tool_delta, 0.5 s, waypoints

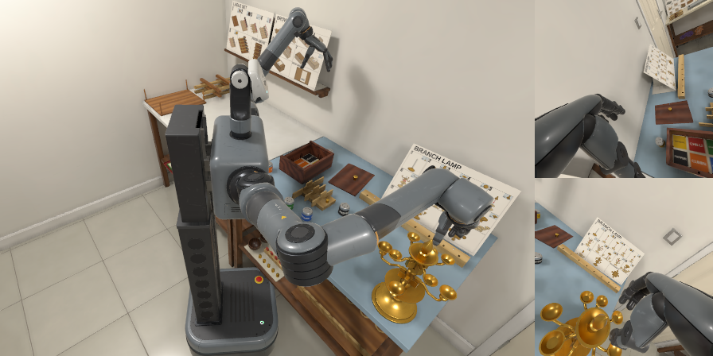R 493 598 519, -1 100 0, 78 0 62, 43, tips 17 17 123, 26 77 125, 6 77 124, -13 40 67. L 243 470 1383, 1 100 0, -99 1 11, 96, tips 17 13 122, 29 -106 123, 6 -107 125, -18 -107 121. Base. Camera 966, 3 63 77, 100 -5 0

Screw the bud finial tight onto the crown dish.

R507500512500500499501t500500500i500501501m500500500r500500500 L500500500500500500500t500500500 B500500500
